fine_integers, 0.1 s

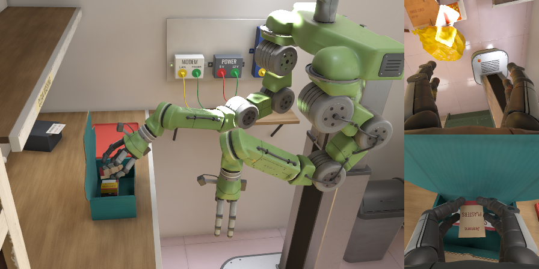R 669 10 128, 76 11 -64, 14 -99 0, 18, tips 18 -18 144, 18 16 144, -18 30 147, -18 -31 146. L 330 202 64, 4 -3 -100, -20 -98 2, 126, tips 18 74 147, 18 -74 147, -18 -74 147, -18 74 147. Base. Camera 577 1055 851, -17 -85 -50, -99 16 5
66904,995,12841,-27892,-2000,-13048,1795,1843,-1815,14437,1842,1580,14398,-1842,3015,14670,-1842,-3082,14638,32989,20197,6365,30979,-3198,702,12610,1842,7399,14658,1842,-7408,14653,-1842,-7408,14653,-1842,7407,14654,0,0,0

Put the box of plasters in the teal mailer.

67203,946,11864,-27894,-2001,-13048,1791,1842,-1871,14493,1842,1546,14354,-1842,1841,14405,-1842,-1899,14377,32992,20218,6360,30978,-3198,702,12610,1842,7402,14656,1842,-7410,14652,-1842,-7410,14652,-1842,7410,14652,-1,-11,-1
